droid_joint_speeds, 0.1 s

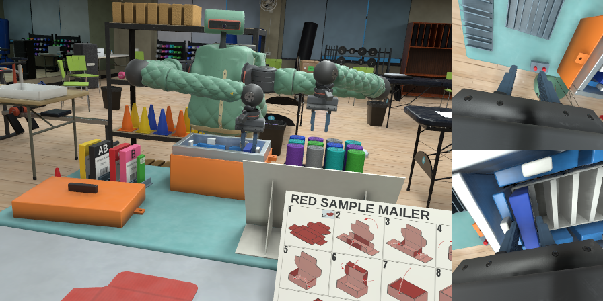R joints 95 -5 -95 89 95 -84 86, 621 344 172, 0 0 -100, 13 -99 0, 33. L joints 86 91 -75 118 95 -100 35, 561 600 272, 0 0 -100, 13 -99 0, 40. Torso joints 577. Camera 2077 763 586, -91 -32 -27, -34 94 5

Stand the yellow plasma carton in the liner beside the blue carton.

[0.04, 0.00, 0.06, 0.01, 0.04, -0.05, 0.01, 0.70, 0.00, 0.01, 0.00, 0.01, 0.00, 0.00, 0.00, 0.63, 0.001]
